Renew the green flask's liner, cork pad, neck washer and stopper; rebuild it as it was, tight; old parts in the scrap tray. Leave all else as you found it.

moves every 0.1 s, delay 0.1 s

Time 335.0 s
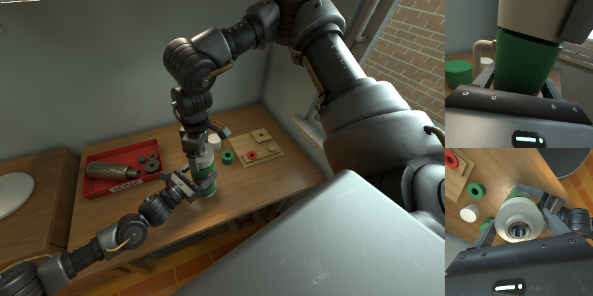C550 R484614336500600500500500400093e536522357 L488632340567499574574500433082e396616247

R500500501500442500500
R500500501500443500500
R500501500500443500500e499496498
R500501500500444500500
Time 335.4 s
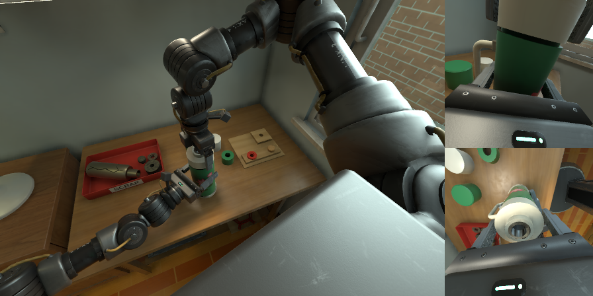C550 R484615335500600500574500433093e535520356 L488632340567499574574500433082e396617247

R500500501500443500500
R500500501500443500500e498494497
R500500501500443500500
R499500500500443500500
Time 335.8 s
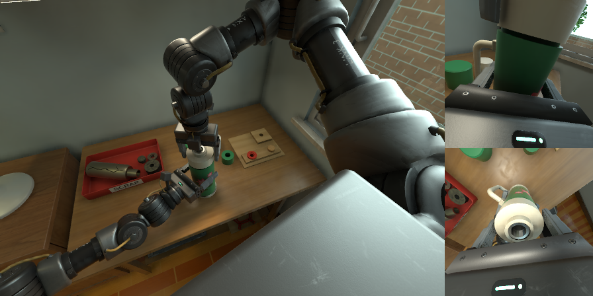C550 R484615336500600500600500509093e535518355 L488632340567499574574500433082e396616247

R499500500500442500500
R500500500500443500500e499495498
R500500501500443500500
R500500501500443500500
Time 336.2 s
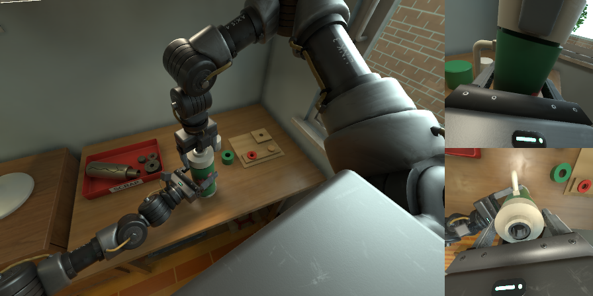C550 R483614336500600500561500579093e534517355 L488632340567499574574500433082e397617247

R500500501500442500500e500495498
R500500500500443500500
R500500500500443500500
R500500500500444500500e500495498
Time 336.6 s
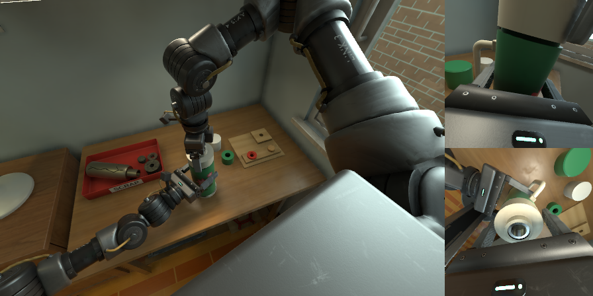C550 R483614335500600500482500598093e534515354 L488632340567499574574500433082e397617247

R500500501500443500500
R500500500500442500500
R500501500500443500500e499495498
R500501501499444500500
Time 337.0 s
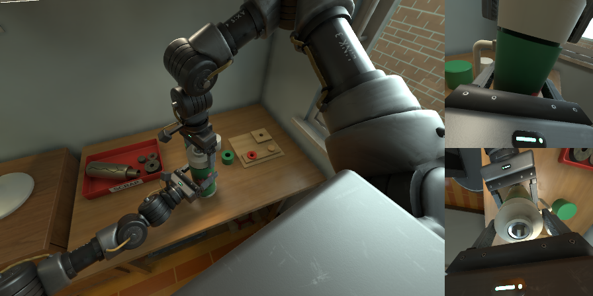C550 R484614335500600500415500553093e534513353 L488632340567499574574500433082e396616247

R500500501499443500500
R500500501500447500460
R500500500500466500460e498495497
R500500500500486500460
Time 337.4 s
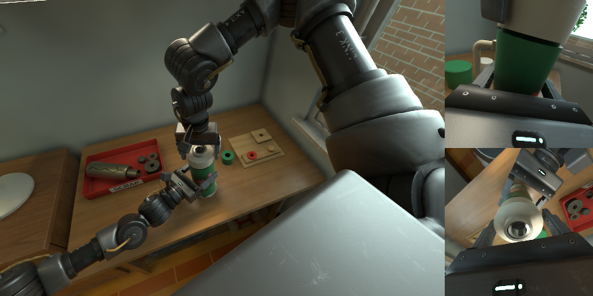C550 R483615336500600500401500486093e533512352 L488632340567499574574500433082e396616247

hold
R500500500500500500490
R500500500500501500490
R499500500500500500490
R500500500500500500500
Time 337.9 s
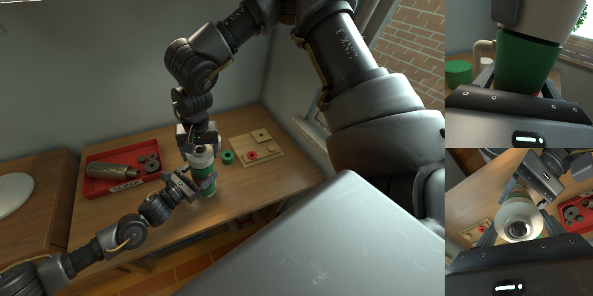C550 R484614335500600500401500484083e533511352 L488632340567499574574500433082e396617247

hold
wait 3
R499500500500523500500
R499500501500546500500
R500501501500557500500
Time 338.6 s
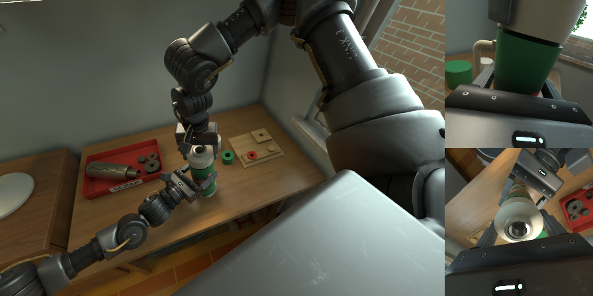C550 R484614336500600500401500515083e534512353 L488632340567499574574500433082e396617247

R500501500500558500500e501503502
R499501500500557500500
R499501500500557500500
R499501501500557500500
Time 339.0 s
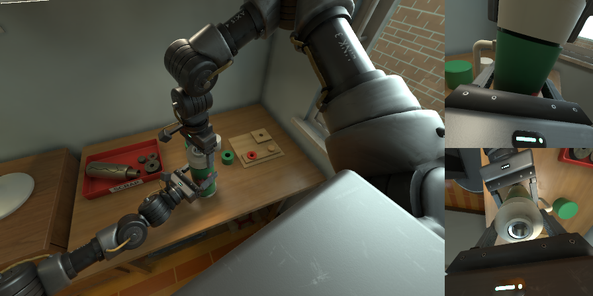C550 R484615336500600500445500584083e534514354 L488632340567499574574500433082e397617247

R500501501500557500500e501503501
R499501501500557500500
R499501501500557500500
R499501501500557500500e500504502
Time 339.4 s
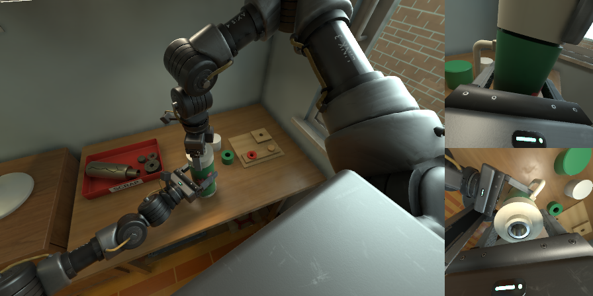C550 R484614336500600500524500597083e534516354 L488632340567499574574500433082e396616248

R499501501500558500500
R499501501500558500500 L500504499
R499501501500557500500e501504502
R500501501500558500500
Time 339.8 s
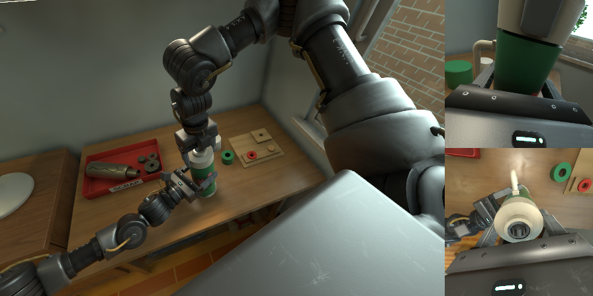C550 R484615335500600500588500548083e534518355 L488632340567499574574500433082e396616247

R499501501500557500500
R499501501500557500500e501503502
R500501501500557500500
R500501501500557500500
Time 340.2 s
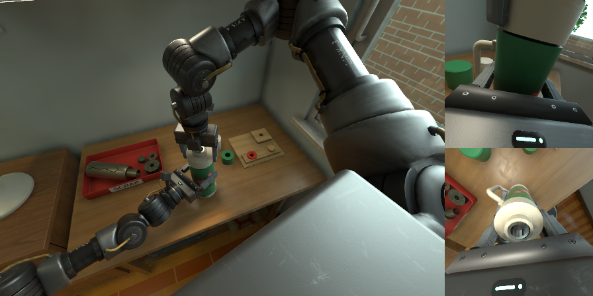C550 R484615335501600500595500467083e535519356 L488632340567499574574500433082e396616247

R500501501500558500500e502504502
R500501501500557500500
R500501501500557500500
R500501501500557500500
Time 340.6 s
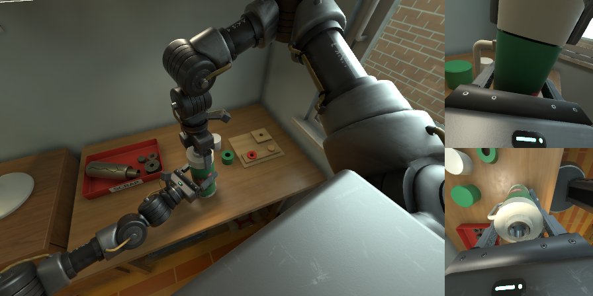C550 R484615335500600500539500408083e535521357 L488632340567499574574500433082e396616247

R500501501500557500500e500503501
R500501501500558500500
R500501501500554500510
R500500501500535500509
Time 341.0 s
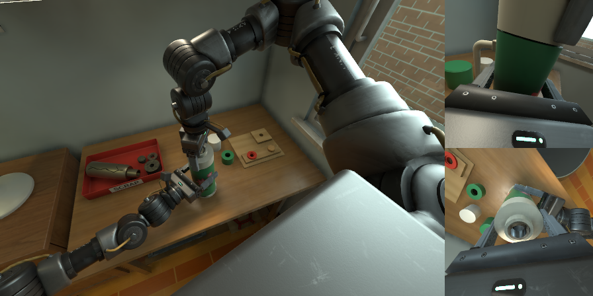C550 R484615336500600500461500408083e536523358 L488632340567499574574500433082e397616248

hold
R500501500500502500500
R500501500500496500500
R500500500500478500500e498496498
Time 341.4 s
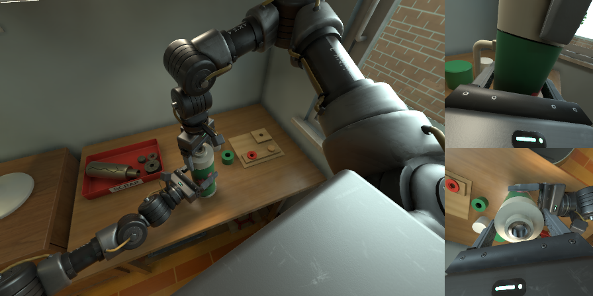C550 R484615336500600500451500413092e536524358 L488632340567499574574500433082e396617247

R500500500500459500500
R500500500500449500500
R500500500500447500500e499495498
R500500500500447500500
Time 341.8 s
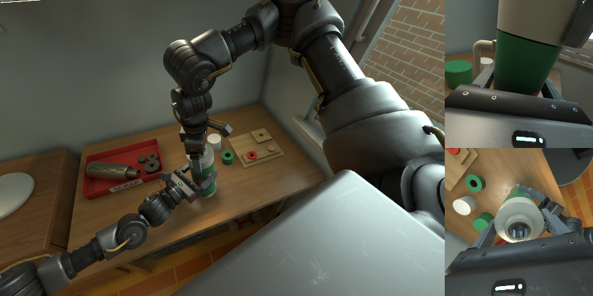C550 R483615335500600500516500401092e535522357 L488632340567499574574500433082e396616247

R500500500500448500500
R500500500500447500500e499495498
R500500501500447500500
R500500501500447500500
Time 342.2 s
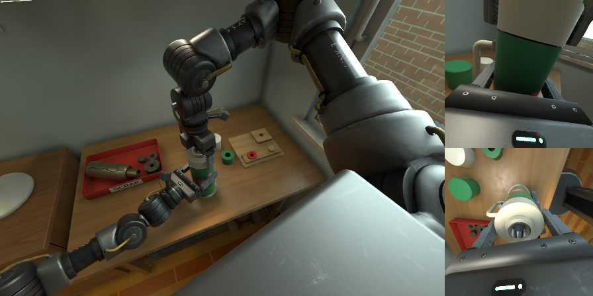C550 R484615336500600500580500440092e535520356 L488632340567499574574500433082e396616247

R500500500500447500500
R500500500500447500500e498494498
R500500500500448500500
R500500500500447500500
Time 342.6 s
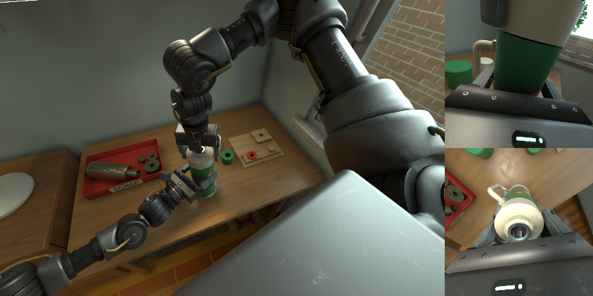C550 R484615336500600500599500512092e534519356 L488633340567499574574500433082e397617247

R500500500500447500500
R500500501500447500500e499494497
R500500501500447500500
R500500500500447500500
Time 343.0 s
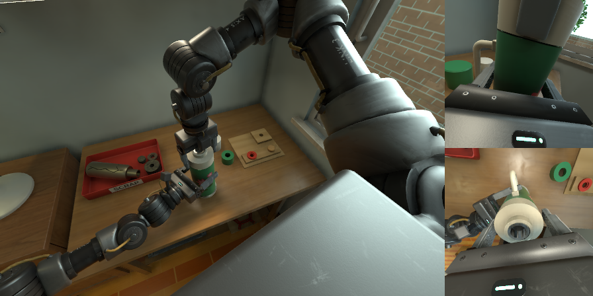C550 R484615336500600501563499578092e534517355 L488632340567499574574500433082e396617247

R500500500500451500500
R500500500500468500500
hold
hold
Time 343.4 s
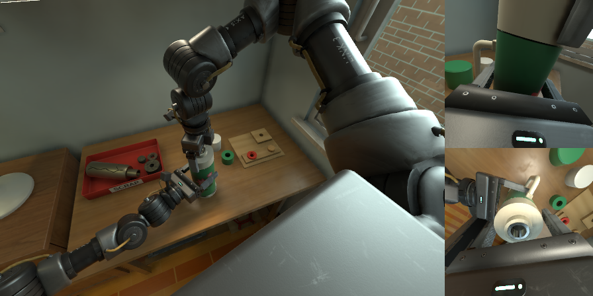C550 R484615335500600501520499598092e534516354 L488632340567499574574500433082e396617247

R499500501500500500460
R499500501500500500460
R500500500500500500460
R500500501500501500490
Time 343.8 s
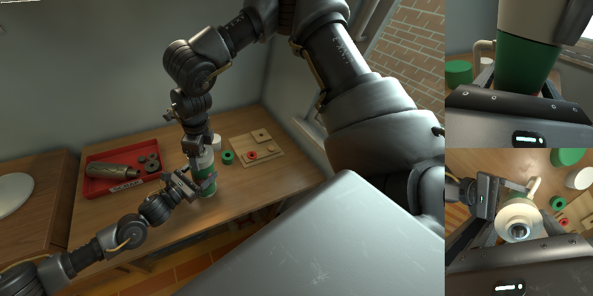C550 R483615335500600501520499598082e534516355 L488632340567499574574500433082e397616247

R500501501500504500490
R500501501500523500490e501499500
R500501501500544500500
R500501501500555500500
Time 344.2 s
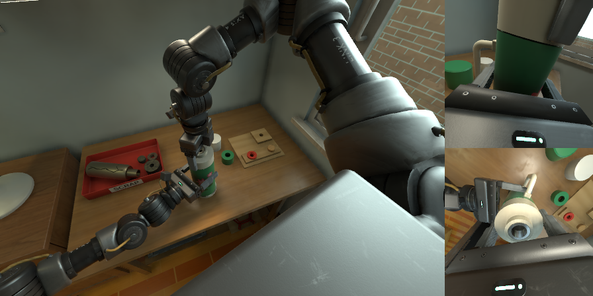C550 R483615336500600501550499587082e534516355 L488632340567499574574500433082e396616248

R500501500500557501500e501504502
R500501500500557501500
R500501500500557500500
R500501500500557500500
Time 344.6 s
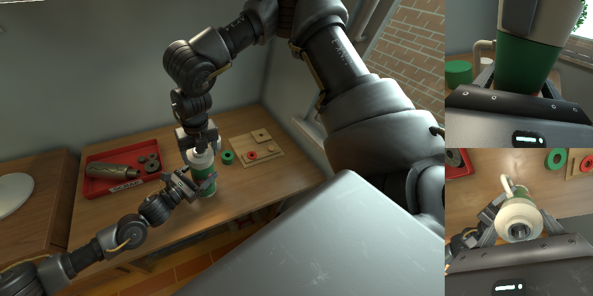C550 R484615336501600500597499522082e534519356 L488632340567499574574500433082e396617247

R500501500500557501500e501503501
R500501500500558501500
R499501500500557500500
R499501500500557500500
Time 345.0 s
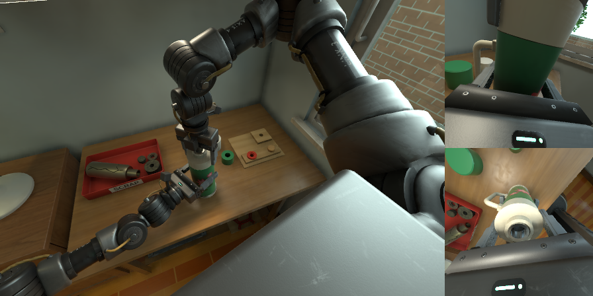C550 R484615336501600500582499443082e535521356 L488632340567499574574500433082e396617247

R499501500500555500500e501503501
R499501501500541500500
R499501500500525500500
R499500501500519500500
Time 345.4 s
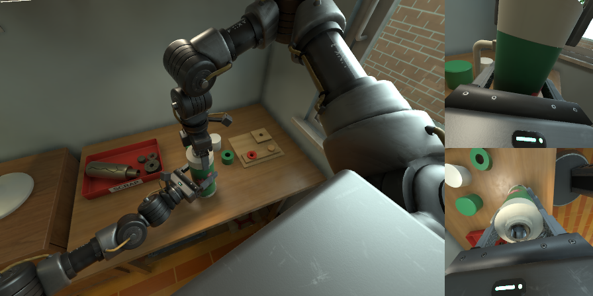C550 R484615336501600500536499407082e535521357 L488632340567499574574500433082e396616247

R499500501500518500500
R499500501500518500500
R499500501501517500500
R499500501500513500500
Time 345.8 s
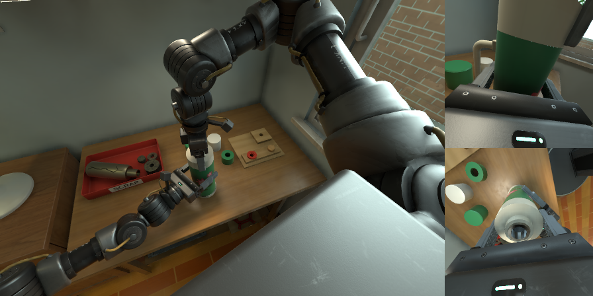C550 R484615335500600500513499401082e535522357 L488632340567499574574500433082e396616247

R499500501500509500500
R500500501500499500500 L499500501500499500500
R500500501
hold
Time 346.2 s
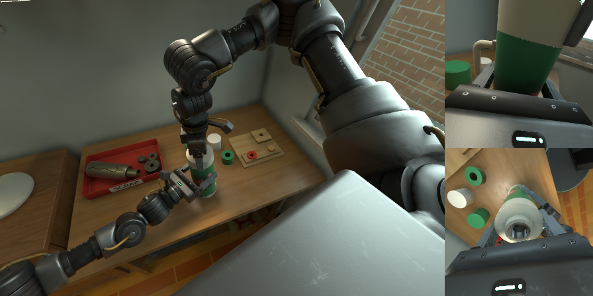C550 R484615335500600499511499401082e536523357 L488632340568499573573499432082e396616247

hold
hold
R500500500500499500516
hold
